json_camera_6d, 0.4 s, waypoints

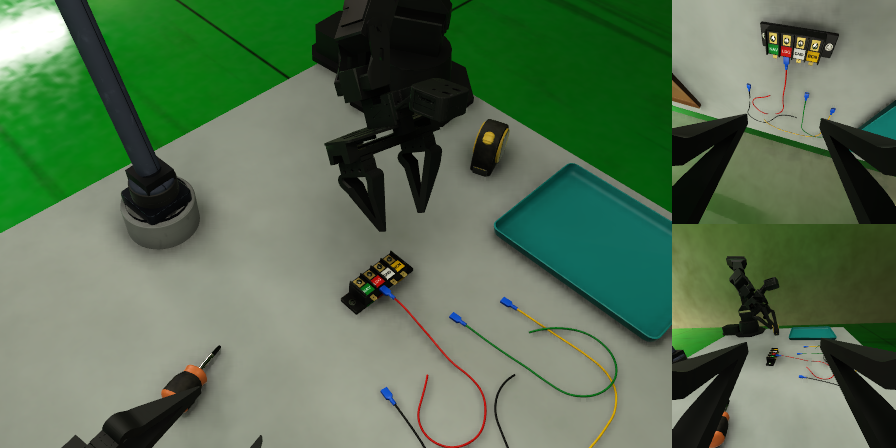R -92 161 546, 61 -58 54, 79 47 -39, 66. L 76 -14 790, 24 95 22, 72 -32 61, 66. Camera 1568, 0 -66 -75
{"right": {"position": [-0.092, 0.161, 0.546], "rotation": [0.029, -0.664, -0.747, 0.791, 0.472, -0.390], "gripper": 0.066}, "left": {"position": [0.076, -0.014, 0.790], "rotation": [-0.650, -0.007, 0.760, 0.721, -0.324, 0.613], "gripper": 0.066}}

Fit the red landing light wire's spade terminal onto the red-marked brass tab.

{"done": true}
